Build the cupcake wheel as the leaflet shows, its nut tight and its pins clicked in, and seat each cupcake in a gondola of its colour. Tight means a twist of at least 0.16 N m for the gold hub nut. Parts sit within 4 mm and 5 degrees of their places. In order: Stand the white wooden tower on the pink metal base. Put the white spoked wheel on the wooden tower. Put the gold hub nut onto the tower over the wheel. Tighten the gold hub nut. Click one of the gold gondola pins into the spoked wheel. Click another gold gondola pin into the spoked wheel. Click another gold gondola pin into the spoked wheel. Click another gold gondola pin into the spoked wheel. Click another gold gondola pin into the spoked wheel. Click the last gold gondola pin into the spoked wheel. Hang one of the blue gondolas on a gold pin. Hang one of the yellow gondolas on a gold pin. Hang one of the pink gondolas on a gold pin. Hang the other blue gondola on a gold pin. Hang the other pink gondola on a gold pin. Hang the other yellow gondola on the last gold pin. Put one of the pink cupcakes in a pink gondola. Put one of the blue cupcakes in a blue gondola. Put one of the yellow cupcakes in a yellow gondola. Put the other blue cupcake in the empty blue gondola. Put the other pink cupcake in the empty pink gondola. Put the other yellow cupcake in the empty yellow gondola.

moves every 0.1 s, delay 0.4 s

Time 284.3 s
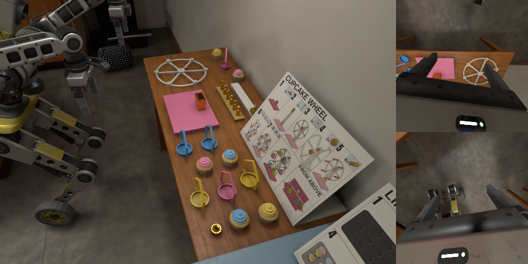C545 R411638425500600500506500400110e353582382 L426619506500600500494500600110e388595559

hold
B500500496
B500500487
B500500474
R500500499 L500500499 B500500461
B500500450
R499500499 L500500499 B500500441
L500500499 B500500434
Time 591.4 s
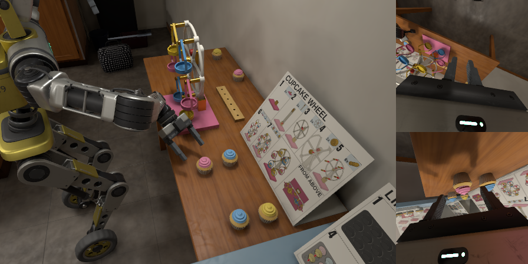C545 R497676404561561450564500577082e462603371 L399602525530594484468526591024e324579565

R505504497
R511510493499500500500
R515514489
R517516487e496511492
R515515487e496512492
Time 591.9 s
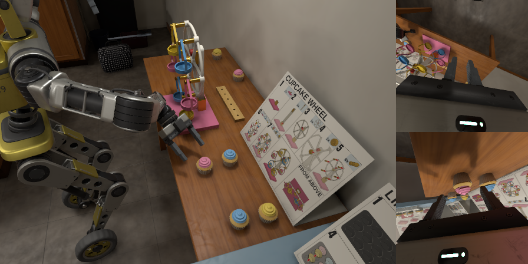C545 R497676404561561450564500577082e462603371 L399602525530594484468526591024e324579565

R512512490
R508508494
R505505496
hold
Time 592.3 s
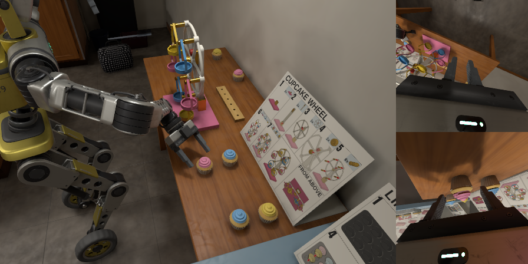C545 R505683398561561449564501577082e460607369 L399602525530594484468526591024e324579565

hold
R500500500500500500473
hold
hold
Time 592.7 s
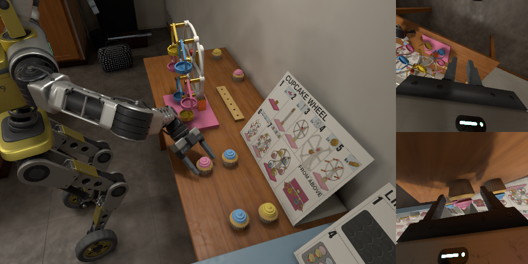C545 R507686396561561449564500577082e460608368 L399602525530594484468526591024e324579565

hold
hold
R500500500500500500496
hold
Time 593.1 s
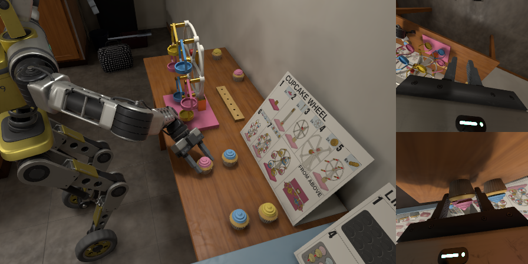C545 R507686396561561449564500577058e460608368 L399602525530594484468526591024e324579565

hold
R500491500
R500483500
R500479500
R499479501
R493480505500498501500
R486482510500496502500
R476481517499495503500
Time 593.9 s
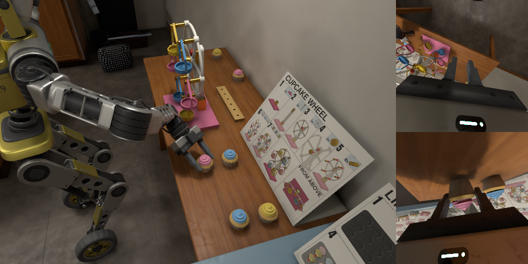C545 R507680396561561449564500577058e459606366 L399602525530594484468526591024e324579565

R468480523498493505500e502491505
R464479529498491505500e505490510
R462479532499491505500e508489516
R465479535500490505500
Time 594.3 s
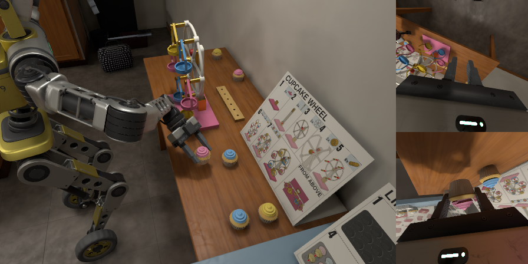C545 R503672399562562452560502580058e458603364 L399602525530594484468526591024e324579565

R468479539501489504500
R473479543502488503500
R478477547504488503500e508480534
R481477549505487502500e505472537
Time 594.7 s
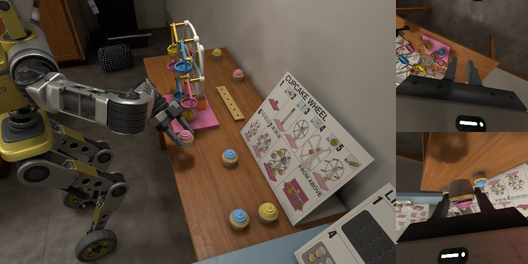C545 R485661415564567461546507588058e461598370 L399602525530594484468526591024e324578565

R484477550506487501500e502476535
R487478551506487501500e500475532
R488479552506487500500e498477532
R487480553506486499500e497484532
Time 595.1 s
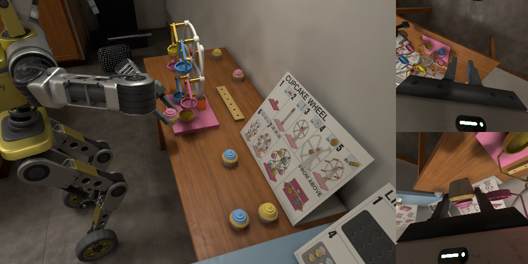C545 R475653432566570474531505595058e464590384 L399602525530594484468526591024e324579565

R486483553505486499500e497489533
R485486553504487498500e495492537
R483490553502487496500e493495541
R481496552500487495500e490498545
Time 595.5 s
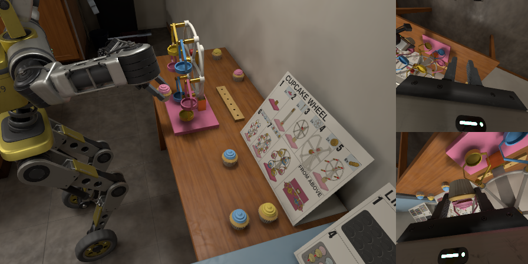C545 R468642458570572497509496600058e464581399 L399602525530594484468526591024e324579565

R481501549498488494500e487500547
R485505545497489493500e486502543
R492507540497491493500
R502507530498494495500
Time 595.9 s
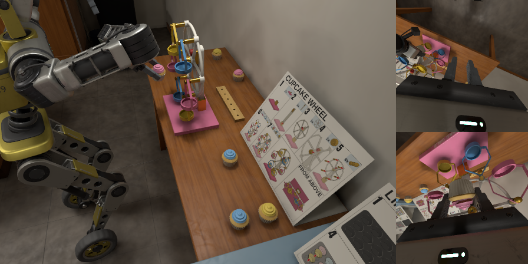C545 R462638478572569511491493599058e461579418 L399602525530594484468526591024e324579565

R509506520499496497500
R511503511
R508501505
R505501501
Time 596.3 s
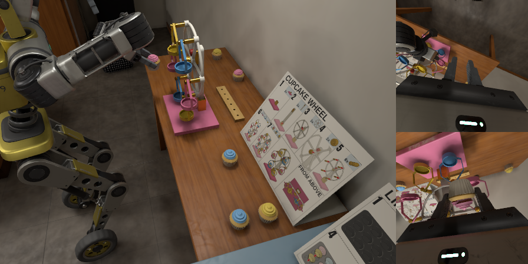C545 R456640498576562519476499597058e455580434 L399602525530594484468526591024e324579565

R502501500
hold
hold
hold
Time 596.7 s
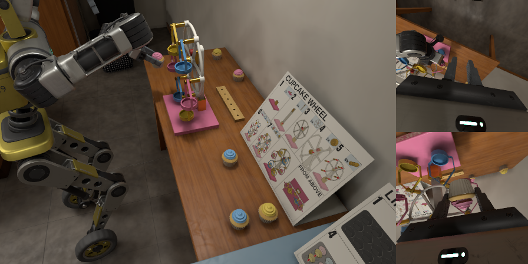C545 R460641502576561521474500596058e455582434 L399602525530594484468526591024e324579565

R507499502
R515499504500499499500
R521499505
R523499506
R524499506
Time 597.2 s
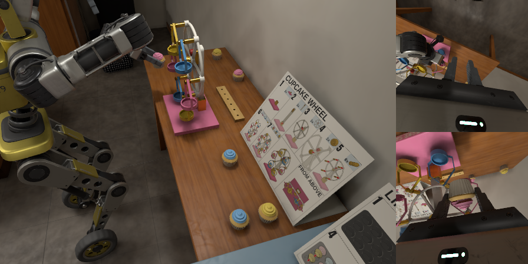C545 R461641503576561521474500596058e455582434 L399602525530594484468526591024e324579565

R522500506
R516503505501500499500
R510506503
R505508501e500503502
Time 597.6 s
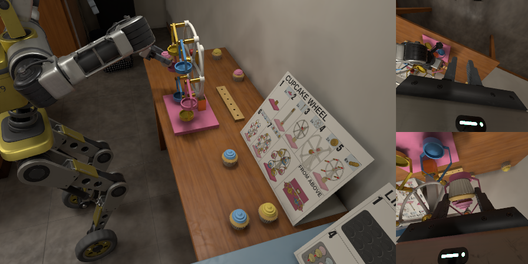C545 R471641505577560521473501596058e457583431 L399602525530594484468526591024e324579565

R501508500e499500502
R499506500e500502501
R499505500e500502501
R500503500e500502501
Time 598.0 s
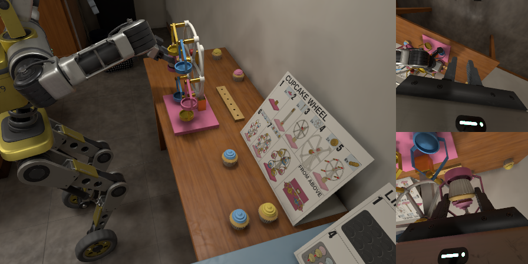C545 R477644506577560522473500596058e458585431 L399602525530594484468526591024e324579565

hold
hold
R500500500500500500514
R500500500500500500506
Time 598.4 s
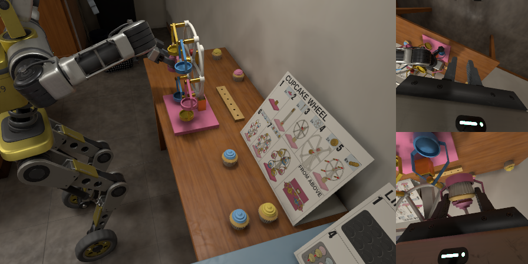C545 R476646507577560522473500596058e457585432 L399602525530594484468526591024e324579565

R499500499
R496498498
R491495498
R484492496
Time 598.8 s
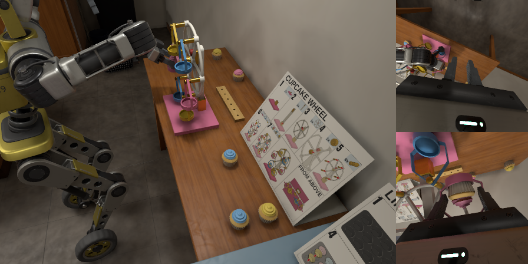C545 R477646507577560522473500596064e457586432 L399602525530594484468526591024e324579565

R478491494
R477490494
R480490492500501501518
R486493485500502503500
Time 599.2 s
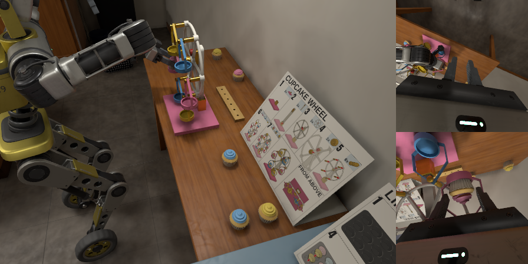C545 R472644505577560522473500596064e457584432 L399602525530594484468526591024e324579565

R493497476501504506500
R500500464501506510500e512495468
R504502454501508514500e515497455
R508504449502509516500e515502445
